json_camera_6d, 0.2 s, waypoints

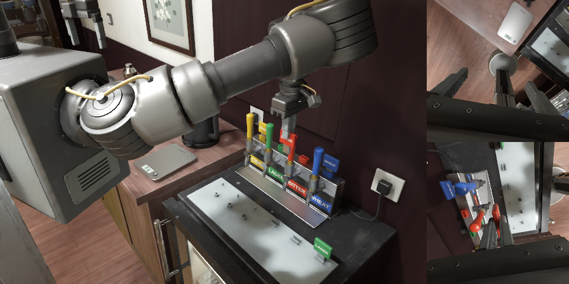R 213 -25 861, 4 84 53, -77 37 -52, 8. L -376 -301 909, 4 85 53, 86 23 -45, 110. Base. Camera 766, -4 -85 -53
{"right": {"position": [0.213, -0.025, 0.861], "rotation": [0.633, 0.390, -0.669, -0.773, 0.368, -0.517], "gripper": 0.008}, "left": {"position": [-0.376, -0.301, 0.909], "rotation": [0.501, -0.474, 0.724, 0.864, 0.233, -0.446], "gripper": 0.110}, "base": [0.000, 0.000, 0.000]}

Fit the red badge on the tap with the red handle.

{"right": {"position": [0.215, -0.074, 0.863], "rotation": [0.628, 0.393, -0.672, -0.777, 0.361, -0.515], "gripper": 0.006}, "left": {"position": [-0.376, -0.302, 0.909], "rotation": [0.501, -0.474, 0.724, 0.864, 0.232, -0.446], "gripper": 0.110}, "base": [0.000, 0.000, 0.000]}
